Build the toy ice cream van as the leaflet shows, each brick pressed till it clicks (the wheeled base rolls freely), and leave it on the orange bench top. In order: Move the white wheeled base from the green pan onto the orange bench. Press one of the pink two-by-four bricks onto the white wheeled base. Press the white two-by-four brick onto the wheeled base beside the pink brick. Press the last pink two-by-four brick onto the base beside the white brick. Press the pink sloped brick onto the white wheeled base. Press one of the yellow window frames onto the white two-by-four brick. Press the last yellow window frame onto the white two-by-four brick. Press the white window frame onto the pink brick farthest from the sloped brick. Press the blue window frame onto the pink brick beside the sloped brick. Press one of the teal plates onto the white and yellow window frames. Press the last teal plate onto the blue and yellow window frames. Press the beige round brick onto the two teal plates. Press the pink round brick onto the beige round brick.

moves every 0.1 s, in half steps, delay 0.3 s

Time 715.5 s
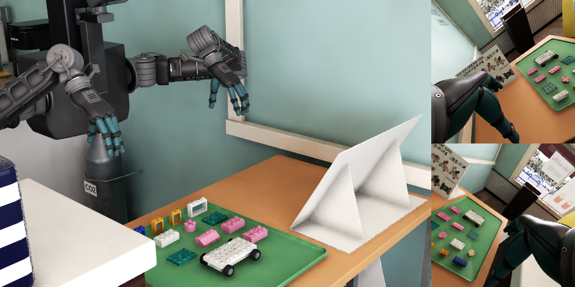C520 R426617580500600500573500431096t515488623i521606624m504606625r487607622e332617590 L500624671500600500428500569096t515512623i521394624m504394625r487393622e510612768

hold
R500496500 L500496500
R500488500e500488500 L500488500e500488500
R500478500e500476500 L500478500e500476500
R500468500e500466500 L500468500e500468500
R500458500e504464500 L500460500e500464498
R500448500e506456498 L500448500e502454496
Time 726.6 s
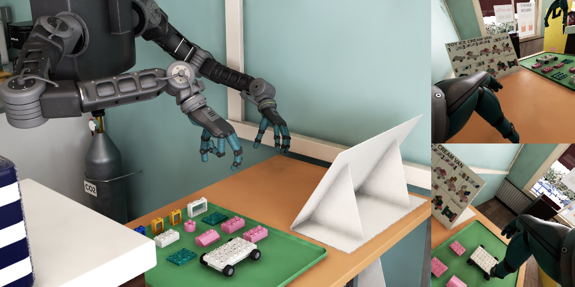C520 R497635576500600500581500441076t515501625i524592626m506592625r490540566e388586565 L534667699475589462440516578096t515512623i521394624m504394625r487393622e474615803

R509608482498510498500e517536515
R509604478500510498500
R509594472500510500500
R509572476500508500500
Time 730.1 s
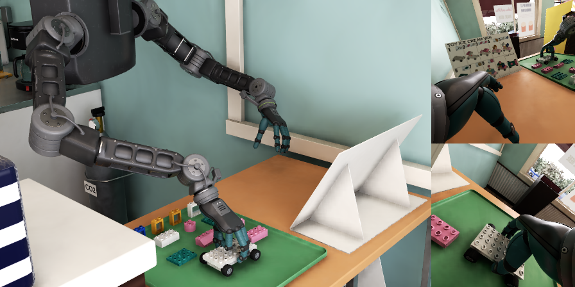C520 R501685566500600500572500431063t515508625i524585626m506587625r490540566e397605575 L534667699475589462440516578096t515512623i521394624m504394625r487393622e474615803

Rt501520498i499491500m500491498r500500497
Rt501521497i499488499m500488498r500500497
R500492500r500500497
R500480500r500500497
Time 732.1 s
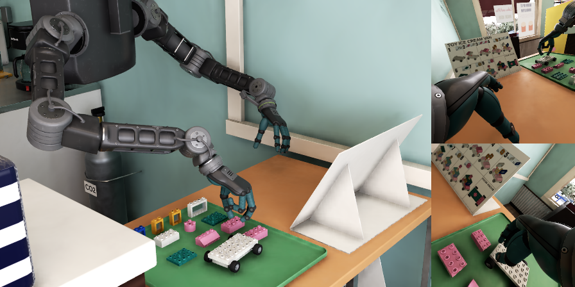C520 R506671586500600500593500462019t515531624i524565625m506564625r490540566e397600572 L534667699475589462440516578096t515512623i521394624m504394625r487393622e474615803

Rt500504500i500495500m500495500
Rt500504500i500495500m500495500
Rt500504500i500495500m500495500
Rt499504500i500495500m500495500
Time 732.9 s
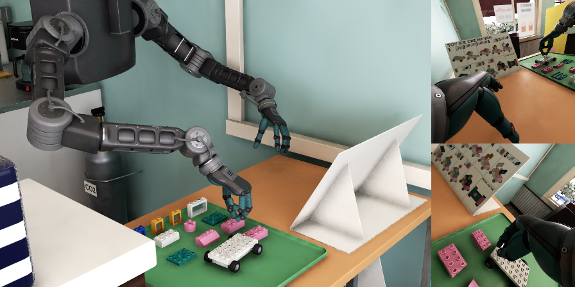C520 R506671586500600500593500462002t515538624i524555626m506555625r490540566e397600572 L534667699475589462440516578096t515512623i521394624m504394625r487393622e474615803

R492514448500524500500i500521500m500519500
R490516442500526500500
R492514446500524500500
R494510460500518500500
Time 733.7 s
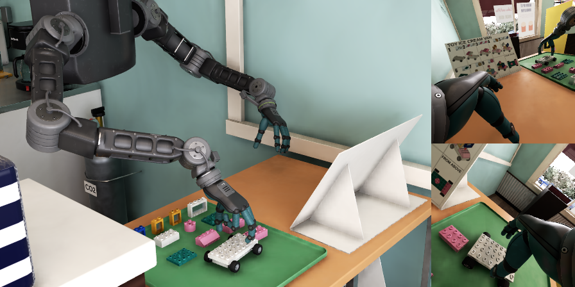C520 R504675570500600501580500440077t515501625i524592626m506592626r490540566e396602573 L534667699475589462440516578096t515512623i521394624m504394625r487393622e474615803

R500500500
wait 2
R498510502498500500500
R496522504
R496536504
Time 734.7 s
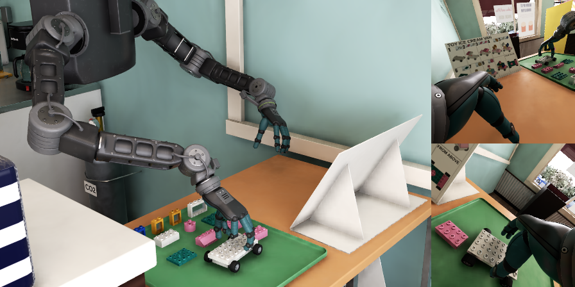C520 R503682570500600500580500439077t515501625i524592626m506592626r490540566e397605574 L534667699475589462440516578096t515512623i521394624m504394625r487393622e474615803

hold
hold
hold
hold
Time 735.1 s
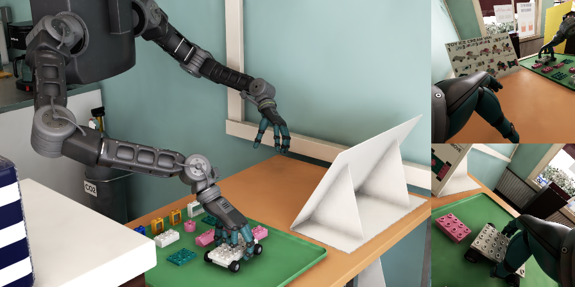C520 R503686570499600500580500439077t515501625i524592626m506592626r490540566e398606576 L534667699475589462440516578096t515512623i521394624m504394625r487393622e474615803

Rt500504500i500497500m500495500
hold
Rt500504500m500495500
Rt500504500i500497500m500495500
Rt500504500m500495500
Rt500504500i500497500m500495500
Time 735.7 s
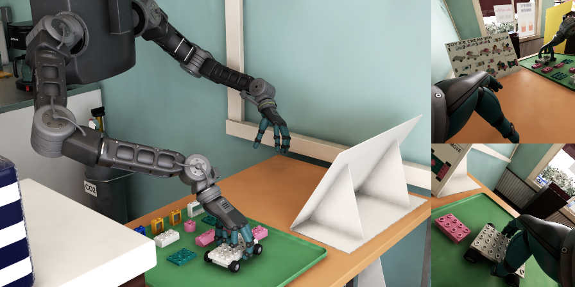C520 R503686570499600500580500439069t515504625i524590626m506587626r490540566e398606576 L534667699475589462440516578096t515512623i521394624m504394625r487393622e474615803

Rt500504500i500497500m500500499
Rt500499500
Ri500497500
Ri500497500
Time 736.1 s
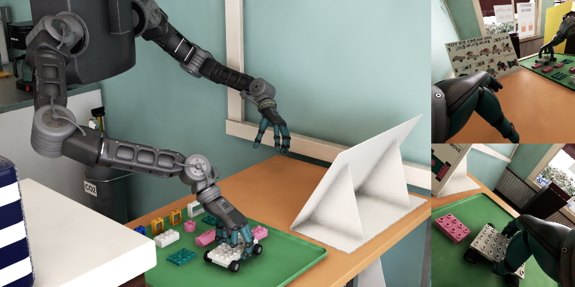C520 R503686570499600500580500439063t515508625i524586626m506584626r490540566e398606576 L534667699475589462440516578096t515512623i521394624m504394625r487393622e474615803

hold
Rt500504500i500500499m500498500
Rt501513500i499497500m500494500r500500497
Rt501520498i499493499m500491499
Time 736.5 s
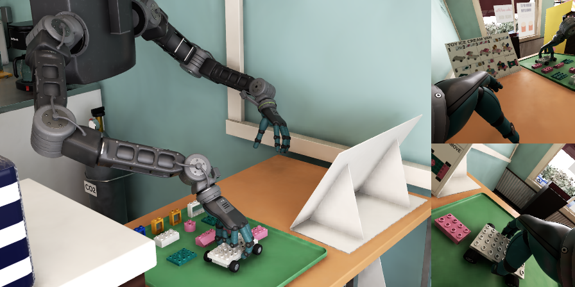C520 R503686570499600500580500439063t515507625i524584626m506585625r490540566e398606576 L534667699475589462440516578096t515512623i521394624m504394625r487393622e474615803

Rt501520498i499491500m500491499r500500497
Rt501520497i499489499m500489498r500500497
R500498500t501520497i500488499m500488498
R500486500r500500497e500488492
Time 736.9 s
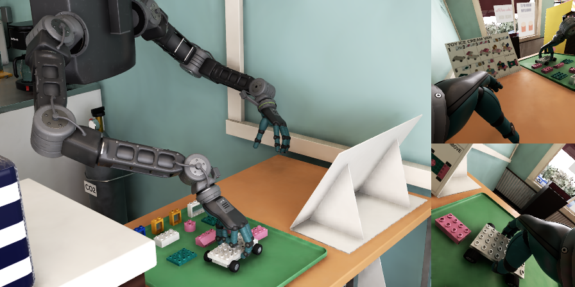C520 R503686570499600500580500439059t515510625i523584625m506584625r490540563e398606576 L534667699475589462440516578096t515512623i521394624m504394625r487393622e474615803

R502470502r500501497
R504444506
R503426514500498500500i499490499r500501497
R505440524500488500500
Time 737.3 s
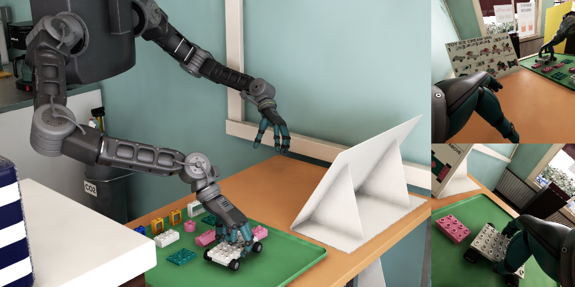C520 R503683570500600500580500439058t515510624i524583625m507583625r490541559e397604574 L534667699475589462440516578096t515512623i521394624m504394625r487393622e474615803

R509468534500478500500
R514490553500470500500r500501499
R517498565500464500500
R519502571500462500500
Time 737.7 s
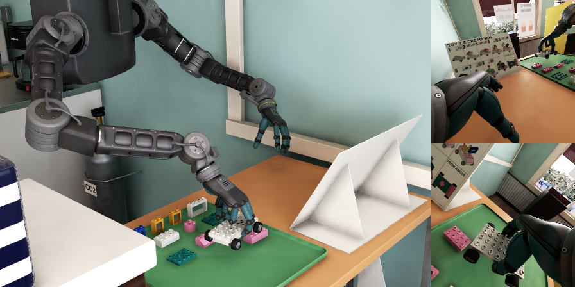C520 R504671575500600499584500446058t515509624i524583625m507583625r490542557e396601572 L534667699475589462440516578096t515512623i521394624m504394625r487393622e474615803

R519504571502462500500
R519504571502464500500e522498505
R517502571500464500500
R519500571500462500500
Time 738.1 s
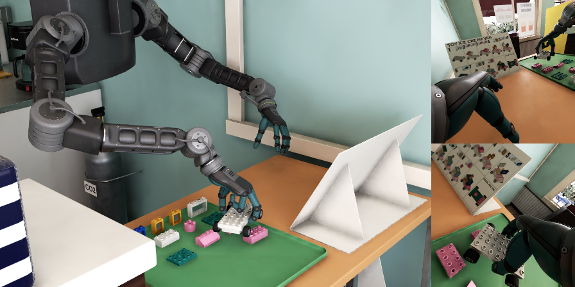C520 R508672590500600499596500471058t515509624i524583625m507583625r490543556e399601573 L534667699475589462440516578096t515512623i521394624m504394625r487393622e474615803

R517504571500462500500
R519502571500464500500
R519502571502464500500
R519502571502464500500
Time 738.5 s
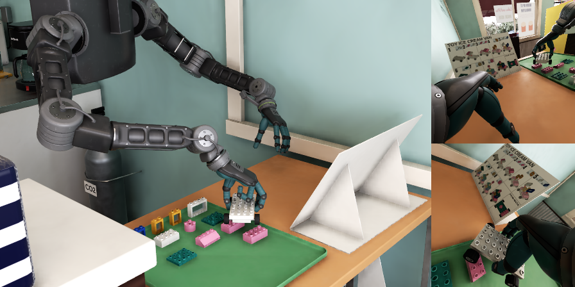C520 R511672605500600499600500498058t515509624i524583625m507583625r490543556e404602575 L534667699475589462440516578096t515512623i521394624m504394625r487393622e474615803

R517504571500464500500
R517504571500462500500
R519502571500462500500e545496518
R519502571500464500500e547496520
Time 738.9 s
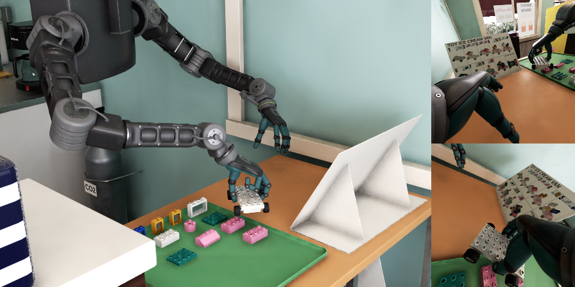C520 R515673620500600500597500525058t515509624i524583625m507583625r490543556e412603578 L534667699475589462440516578096t515512623i521394624m504394625r487393622e474615803

R519500571500464500500t500521498r500501500
R517502571502464500500
R517504571502464500500
R516508561500466500500
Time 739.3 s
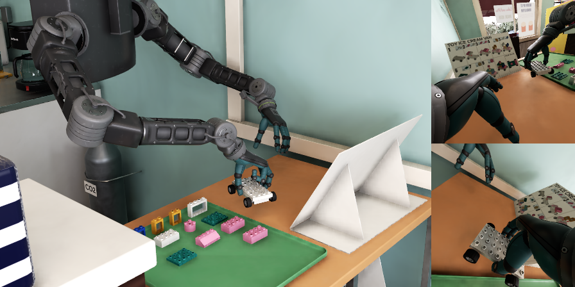C520 R519673636500600499586500551058t515509624i524583625m507583625r490543556e421602583 L534667699475589462440516578096t515512623i521394624m504394625r487393622e474615803

R512514547500470500500
R509530530500482500500
R505542518
R502544510
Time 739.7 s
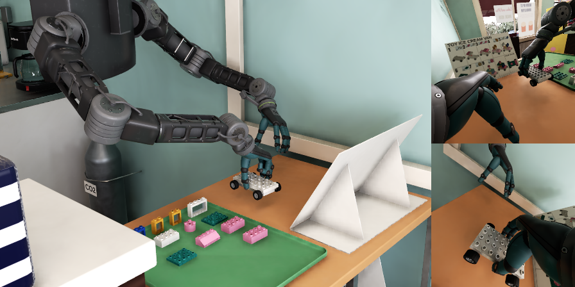C520 R522675649500600500571500571058t515509624i524583625m507583625r490544556e430604590 L534667699475589463440516578096t515512623i521394624m504394625r487393622e474615803

R500534502
R500524498
R500514500
R500508500
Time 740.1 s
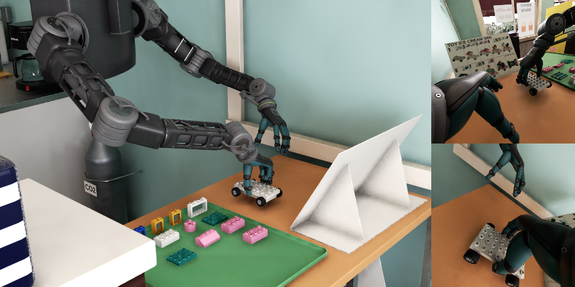C520 R523684651500600500569500572058t514509624i524583625m507583625r490544556e431608595 L534667699475589463440516578096t515512623i521394624m504394625r487393622e474615803

R500508500
R500508500
R500506500
Rt502522498m499489498
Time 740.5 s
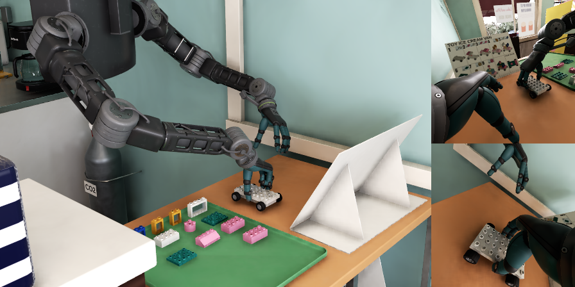C520 R523686651500600500569500572058t514509624i524583625m507583625r490544556e431609596 L534667699475589462440516578096t515512623i521394624m504394625r487393622e474615803

hold
hold
hold
Rt501511499i500495500m500494499
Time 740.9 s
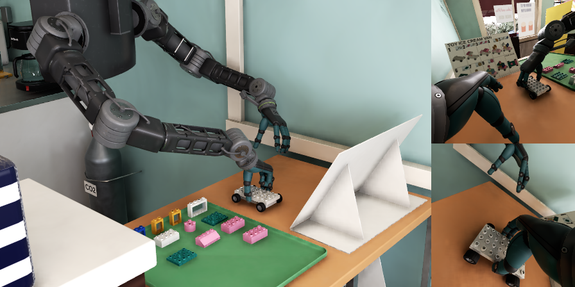C520 R523687651500600500569500572058t515509624i524583625m506583625r490544556e431609596 L534667699475589462440516578096t515512623i521394624m504394625r487393622e474615803

Rt500499500i500499500m500499500
Rt500498500i500502500m500502500
Rt500496500i500504500m500504500
Rt500492500i500510500m500509500r500499502
R500502500t500494500m500508500r500499505
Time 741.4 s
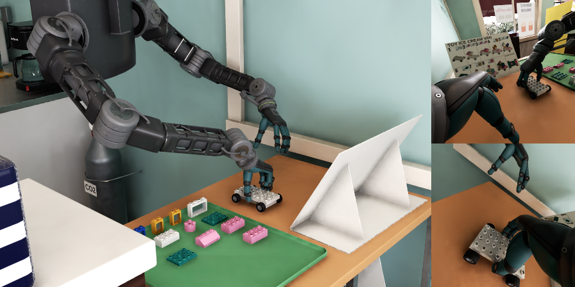C520 R523687651500600500569500572062t514507624i524584625m506584625r490544556e431609596 L534667699475589462440516578096t515512623i521394624m504394625r487393622e474615803

Ri500505500m500505500r500499505
Rr500499505
Rt501500500i500499500r500499504
Rr500498504
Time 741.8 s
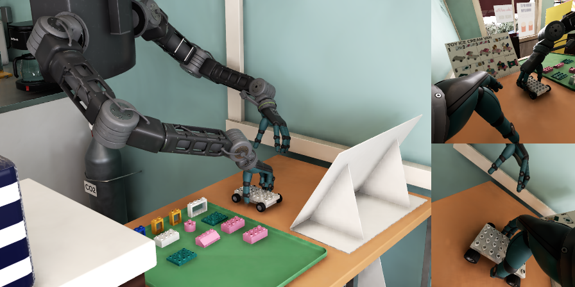C520 R523688651500600500569500572077t514501624i524593625m506592625r490542560e431609596 L534667699475589462440516578096t515512623i521394624m504394625r487393622e474615803

Rt500501500
hold
Rr500500501
R500494500
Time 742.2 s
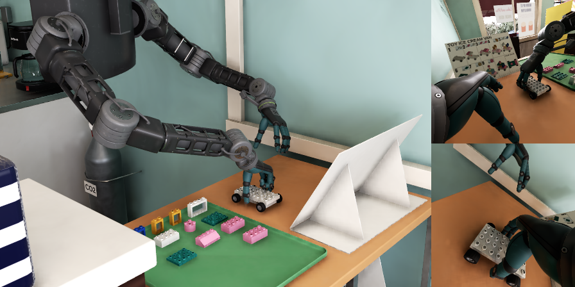C520 R523687651500600500569500572076t515501624i524592625m506593625r490540565e431609596 L534667699475589462440516578096t515512623i521394624m504394625r487393622e474615803

R500482500e502486492
R498462496e499478480
R496440490
R485442467
R471462437
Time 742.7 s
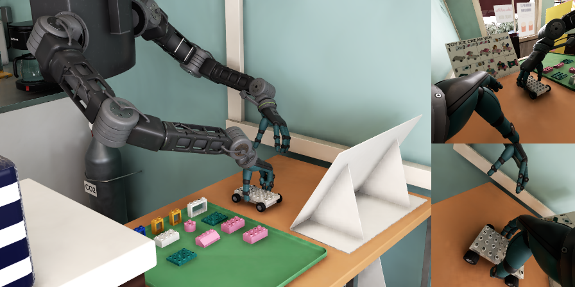C520 R523683651500600500569500572076t515501624i524592625m506593625r490540566e431607594 L534667699476589462440516578096t515512623i521394624m504394625r487393622e474615803

R459484416
R456500408
R456504408500498500500e446484458
R456506408
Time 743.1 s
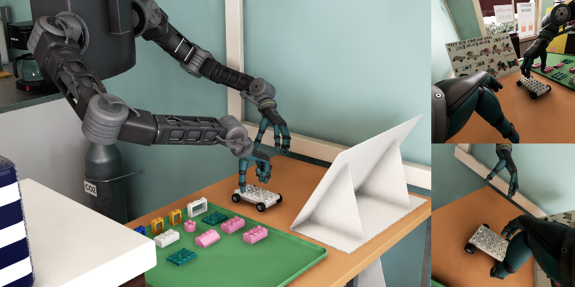C520 R517675639500600500569500572076t515501624i524592625m506593625r490540566e423603584 L534667699475589462440516578096t515512623i521394624m504394625r487393622e474615803

R460506410
R461508418
R471504437
R482502459
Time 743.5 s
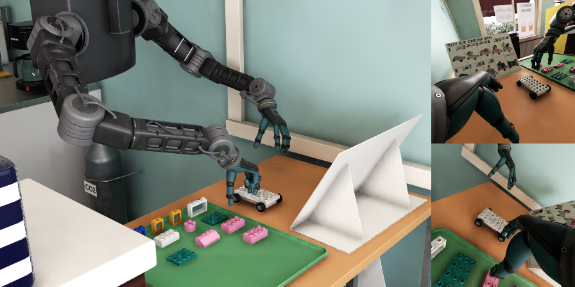C520 R508676619500600500569500573076t515501624i524592625m506593625r490540566e412600576 L534667699475589462440516578096t515512623i521394624m504394625r487393622e474615803

R491502478
hold
R498500498
hold
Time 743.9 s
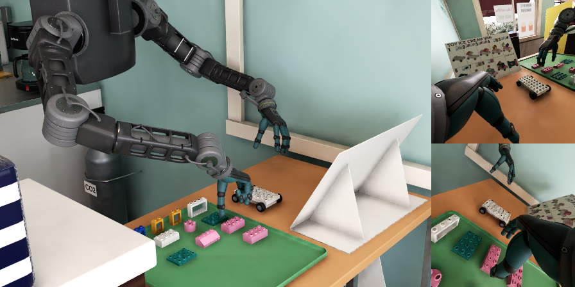C520 R504676609500600500569500573076t515501624i524592625m506593625r490540566e406599574 L534667699475589462440516578096t515512623i521394624m504394625r487393622e474615803

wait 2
R498512498
R498526498500498500500
R498544500
R500554500
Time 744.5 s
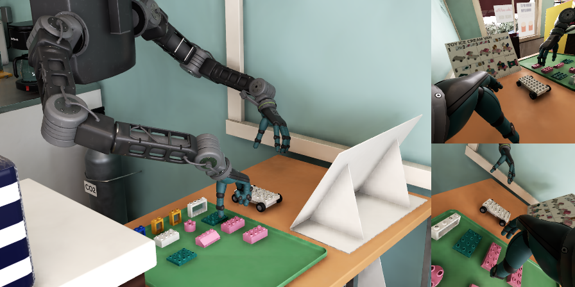C520 R503677609500600500569500573076t515501624i524592625m506593625r490540566e406599574 L534667699475589462440516578096t515512623i521394624m504394625r487393622e474615803

R498548500e509516512
R498532500
R500514498500500500500
R500506500
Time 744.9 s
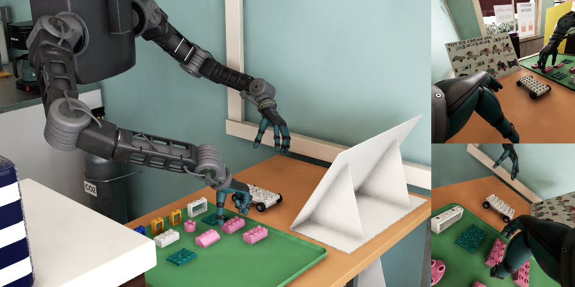C520 R503686609500600500568500573076t515501624i524592625m506593625r490540566e408603577 L534667699475589463440516578096t515512623i521394624m504394625r487393622e474615803

hold
hold
Rt500505500i500495500m500495500
hold
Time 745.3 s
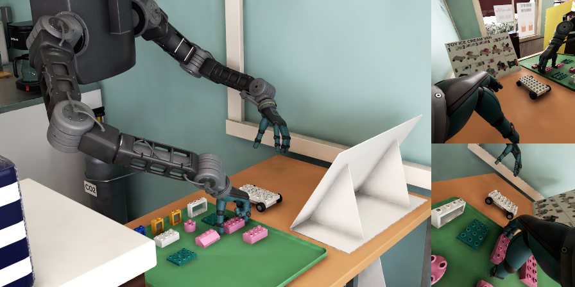C520 R503689609500600500568500573076t515501624i524592625m506593625r490540566e408604577 L534667699475589462440516578096t515512623i521394624m504394625r487393622e474615803

Rt500505500i500495500m500495500
Rt500505500i500495500m500495500
Rt500505500i500495500m500495500
Rt500504500i500495500m500495500
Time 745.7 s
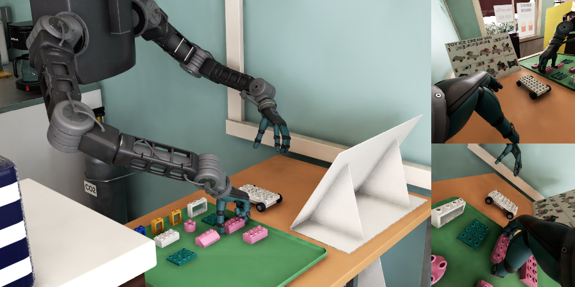C520 R503689609500600500568500573067t515506624i524587625m506588625r490540566e408604577 L534667699475589462440516578096t515512623i521394624m504394625r487393622e474615803

Rt500501500i500499500m500499500
Rt501516499i499493500m500494499r500500498
Rt502532495i498486499m500487497r500500497
Rt503542490i498480497m500481495r500500497
Rt503540490i498479497r500500497
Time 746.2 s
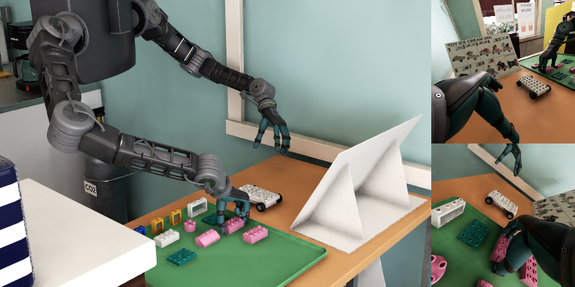C520 R503689609500600500568500573060t515509624i524584625m506584625r490540566e408604577 L534667699475589462440516578096t515512623i521394624m504394625r487393622e474615803

Rt503541489i498477496m499479495r500500497
R500498500r500500497
R500488500r500501497
R500474500
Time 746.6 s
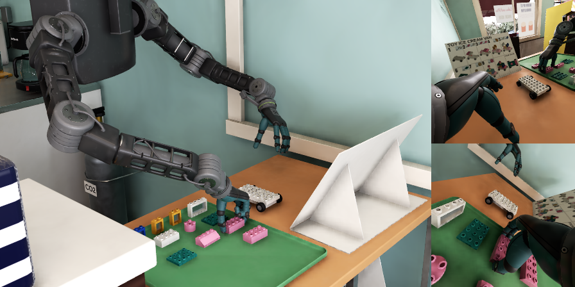C520 R503689609500600500568500573057t515511624i523583625m506584625r490540562e408604577 L534667699475589462440516578096t515512623i521394624m504394625r487393622e474615803

R502452502m500479495r500501497
R504436508
R509442536
R515458567r500501499
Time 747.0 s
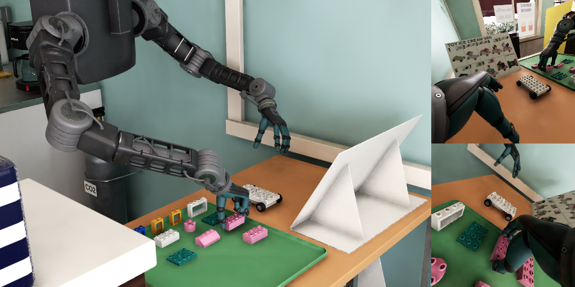C520 R503684609500600500568500573057t515511625i523583625m506583625r490541558e407602576 L534667699475589462440516578096t515512623i521394624m504394625r487393622e474615803

R518482591e532498511
R522498597500502500500e541506520
R522504597e543514526
R522504599e545516530
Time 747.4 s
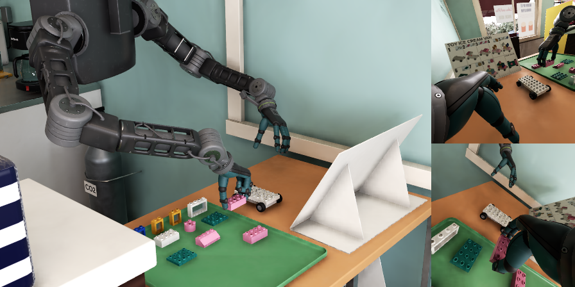C520 R506675621500600500568500573057t515511625i523583625m506583625r490542556e410599575 L534667699475589462440516578096t515512623i521394624m504394625r487393622e474615803

R522504599
R522506595
R518506587
R515506575
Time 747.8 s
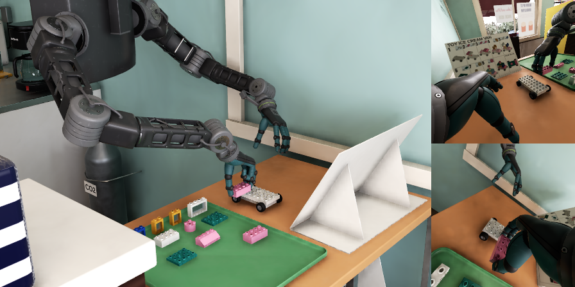C520 R510675642500600500569500573057t515511625i523583625m506583625r490543556e420602582 L534667699475589462440516578096t515512623i521394624m504394625r487393622e474615803

R510512550
R505516524
R502514506
R500508500
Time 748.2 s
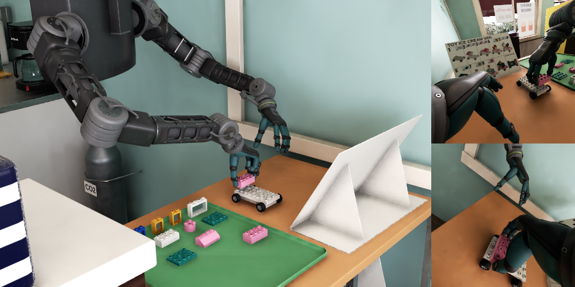C520 R513677658500600500568500573057t515511625i523583625m506583625r490543556e427606590 L534667699475589463440516578096t515512623i521394624m504394625r487393622e474615803

R500504500
hold
hold
R500500500
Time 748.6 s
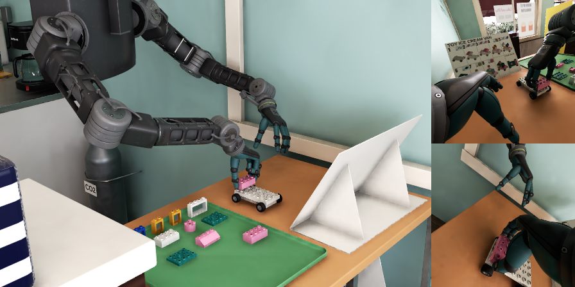C520 R514679659500600500569500573057t515511625i523583625m506583625r490543556e427607591 L534667699475589462440516578096t515512623i521394624m504394625r487393622e474615803

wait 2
R500504502500502502500
R502506502
R502508502502500502500
R500508500
R500506500500500500500
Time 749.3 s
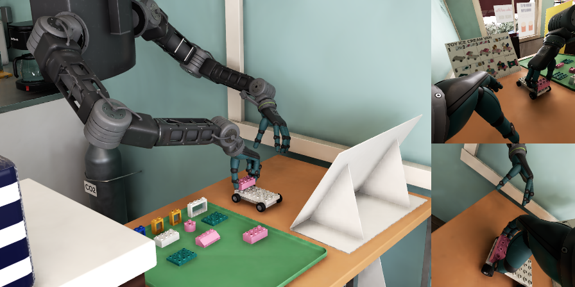C520 R514680659499600500569501572057t515511625i523583625m506583625r490543556e428608591 L534667699475589462440516578096t515512623i521394624m504394625r487393622e474615803

R500506500
hold
hold
Rt502541489i499478497
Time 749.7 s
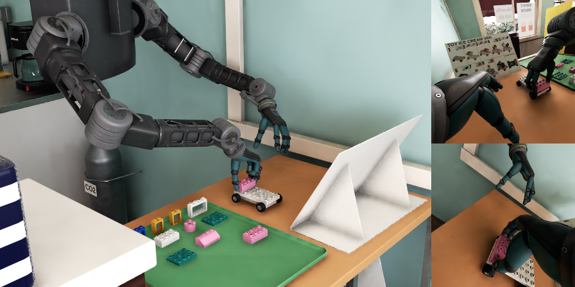C520 R514681659499600500569501572057t515511625i523583625m506583625r490543556e428608592 L534667699475589462440516578096t515512623i521394624m504394625r487393622e474615803

hold
hold
hold
hold
